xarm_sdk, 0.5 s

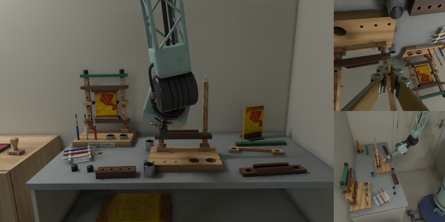R 732 142 162, 55 68 -48, -63 72 31, 6. Base. Camera 133 -440 402, 72 65 -23, 67 -74 -2
arm.set_servo_cartesian([731.7, 141.7, 161.9, 147.1, 55.5, -167.0])
arm.set_gripper_position(29)
base.move(0.0, 0.0, 0.0)

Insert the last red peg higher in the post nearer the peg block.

arm.set_servo_cartesian([741.8, 149.2, 162.1, 147.2, 55.5, -167.0])
arm.set_gripper_position(0)
